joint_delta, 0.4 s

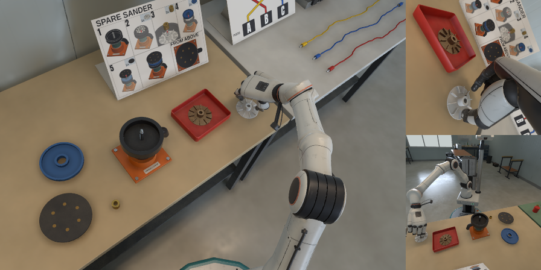R joints 26 31 84 35 50 -121, 754 -216 50, 27 -23 -93, 71 71 4, 32, tips 21 29 177, 22 103 178, 9 62 106, -14 57 94, -30 56 84. Torso joints 364. Camera 96 302 1093, 45 -25 -86, -24 -96 15

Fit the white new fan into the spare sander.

R501514510526482476499t500501499i500500500m500499500r500500500l500500500
